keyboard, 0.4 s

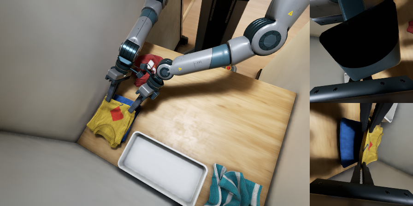R -315 721 283, -54 63 -56, -30 -76 -58, 8. L -199 722 223, -67 60 -44, 30 76 58, 8. Camera 812, -12 94 33, 99 12 0

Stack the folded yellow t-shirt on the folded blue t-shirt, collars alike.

R> d8 f17 w15 L> d8 f16 w16
